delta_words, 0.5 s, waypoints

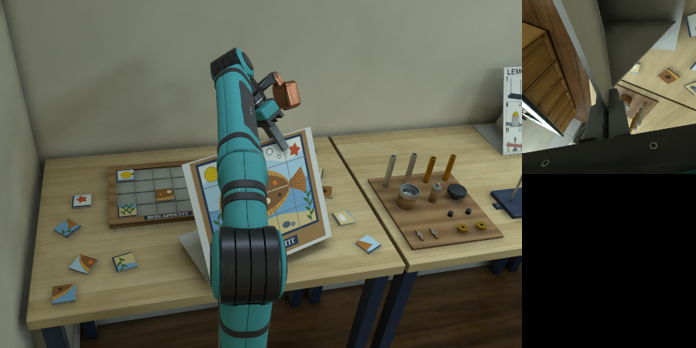R 105 737 1081, 59 79 -18, -45 51 73, 3. Base. Camera 1010, 4 61 79, 100 -7 0

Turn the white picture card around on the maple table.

R left 80 up 1 away 1 ccw 40 tipleft 1 close 2 B500500500
